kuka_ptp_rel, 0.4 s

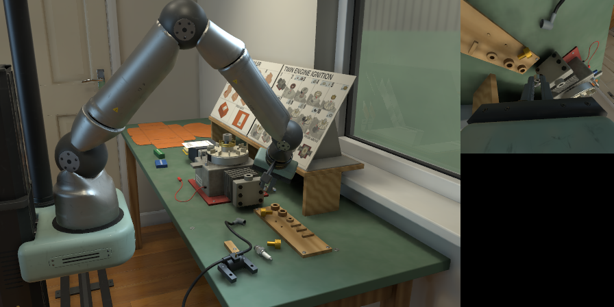R joints 31 36 23 110 34 46 -88, 529 26 106, 6 60 -80, -79 52 33, 12. Torso joints 487. Base. Camera 42 -991 539, 33 90 -29, 94 -35 0

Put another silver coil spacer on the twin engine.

PTP_REL {A1 -8.75, A2 -11.54, A3 0.71, A4 10.09, A5 9.31, A6 -5.61, A7 25.67}
GRIP(0.0)
